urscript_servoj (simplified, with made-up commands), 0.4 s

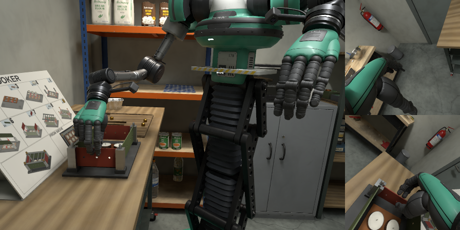R joints 19 19 -25 83 42 -53 -25, 522 -107 936, 8 7 -99, 75 65 10, 17, tips 15 31 125, 23 63 126, 6 62 125, -10 40 63, -21 38 58. L joints -13 48 15 130 42 -79 20, 393 337 1113, 0 1 -100, -100 1 0, 96, tips 15 12 123, 21 -106 124, 4 -106 125, -13 -107 122, -28 -104 102. Torso joints 462. Base. Camera 852 445 1191, -74 -63 -24, -66 75 3
right: servoj([0.3322, 0.3395, -0.4437, 1.4454, 0.7297, -0.9185, -0.4335])
right: rq_move(211)
right: set_thumb([0.015, 0.031, 0.125])
right: set_index([0.023, 0.063, 0.126])
right: set_middle([0.006, 0.062, 0.125])
right: set_ring([-0.010, 0.040, 0.063])
right: set_little([-0.021, 0.038, 0.058])
left: servoj([-0.2335, 0.8334, 0.2664, 2.2708, 0.7343, -1.3750, 0.3441])
left: rq_move(0)
left: set_thumb([0.015, 0.012, 0.123])
left: set_index([0.021, -0.106, 0.124])
left: set_middle([0.004, -0.106, 0.125])
left: set_ring([-0.013, -0.107, 0.122])
left: set_little([-0.028, -0.104, 0.102])
set_torso([0.462])
set_base([0.000, 0.000, 0.0000])

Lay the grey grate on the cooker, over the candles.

right: servoj([0.3342, 0.3525, -0.4368, 1.4929, 0.7249, -0.9571, -0.4057])
right: rq_move(171)
right: set_thumb([0.015, 0.022, 0.125])
right: set_index([0.023, 0.072, 0.126])
right: set_middle([0.006, 0.072, 0.126])
right: set_ring([-0.010, 0.040, 0.065])
right: set_little([-0.021, 0.039, 0.059])
set_base([0.000, 0.000, 0.0002])
